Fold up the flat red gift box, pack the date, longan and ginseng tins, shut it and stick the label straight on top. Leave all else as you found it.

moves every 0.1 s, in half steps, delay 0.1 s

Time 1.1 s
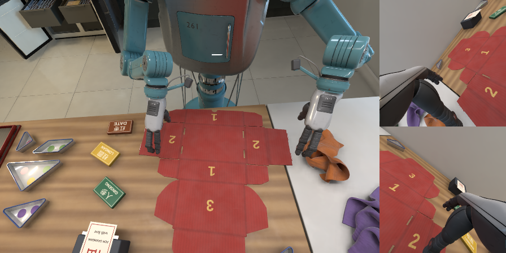C557 R465630331500600500472500404096t515488623i521606624m504606625e433619404 L567619322500600500528500596096t515512623i521394624m504394625e620606390

hold
B499501506
B498505521
B496509538
B494511550
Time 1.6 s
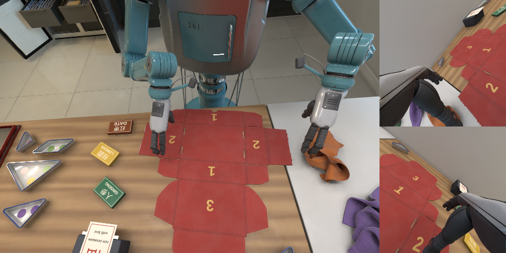C557 R472630330500600500476500403096t515488623i521606624m504606625e435619402 L574619325500600500524500597096t515512623i521394624m504394625e623606393

B493511552
B495509543
B497506526
hold
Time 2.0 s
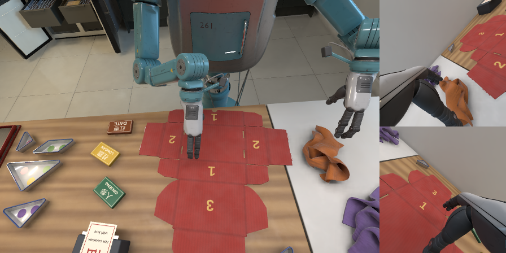C557 R495630327500600500490500401096t515488623i521606624m504606625e448619393 L596619336500600500510500599096t515512623i521394624m504394625e635606411

hold
hold
hold
hold
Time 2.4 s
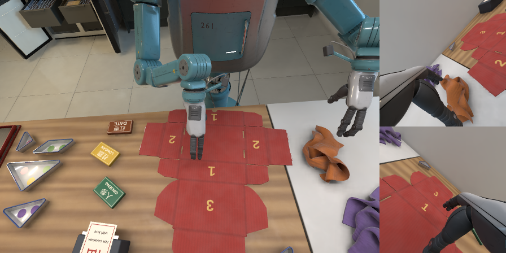C557 R495630326500600500490500400096t515488623i521606624m504606625e450619392 L597619336500600500510500600096t515512623i521394624m504394625e636606413

hold
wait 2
Li498500500m500512501
Li496500500m500543488
Li495500500m501559464
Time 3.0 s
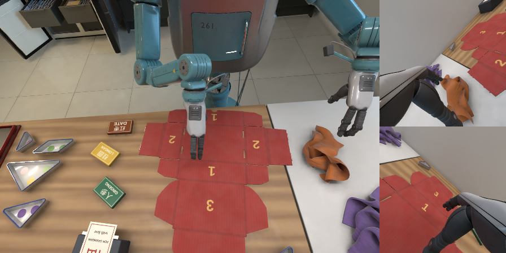C557 R495630326500600500490500400096t515488623i521606624m504606625e450619392 L597619336500600500510500600096t515512623i520394624m504400626e636606413

Li496500500m502546454
Lm502522464
hold
Lm500502493
